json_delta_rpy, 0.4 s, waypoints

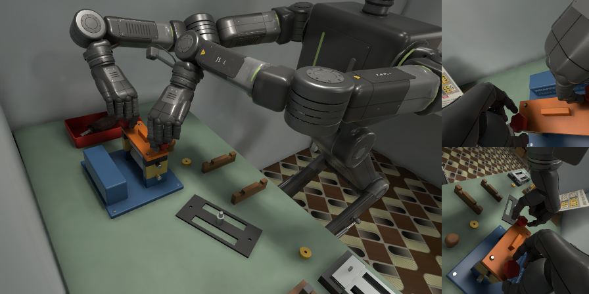R 605 -159 142, 0 1 -100, -34 94 1, 23, tips 15 21 125, 15 73 125, 6 44 74, -10 40 66, -21 39 60. L 546 -43 142, 0 0 -100, -78 -63 0, 23, tips 15 -21 124, 15 -73 126, 6 -43 74, -10 -40 66, -21 -39 59. Base. Camera 725 467 544, -45 -66 -60, -87 47 14

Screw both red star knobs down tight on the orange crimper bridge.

{"right": {"position": {"x": 0.0, "y": 0.4, "z": -0.6}, "rotation": {"roll": -0.4, "pitch": -0.2, "yaw": -6.5}, "grip": 0.10, "thumb": {"thumb_x": 0.0, "thumb_y": 11.0, "thumb_z": 0.0}, "index": {"index_x": 0.0, "index_y": -10.0, "index_z": 0.0}, "middle": {"middle_x": 0.0, "middle_y": 0.1, "middle_z": 0.2}, "ring": {"ring_x": 0.0, "ring_y": 0.1, "ring_z": -0.4}, "little": {"little_x": 0.2, "little_y": -0.1, "little_z": 0.0}}, "left": {"position": {"x": 0.6, "y": 0.0, "z": -0.2}, "rotation": {"roll": 0.0, "pitch": 0.1, "yaw": -6.5}, "grip": 0.10, "thumb": {"thumb_x": 0.0, "thumb_y": -11.0, "thumb_z": 0.0}, "index": {"index_x": 1.0, "index_y": 12.0, "index_z": 0.0}, "middle": {"middle_x": -0.4, "middle_y": -0.5, "middle_z": -0.3}, "ring": {"ring_x": 0.0, "ring_y": -0.2, "ring_z": -0.6}, "little": {"little_x": 0.2, "little_y": 0.0, "little_z": 0.0}}}
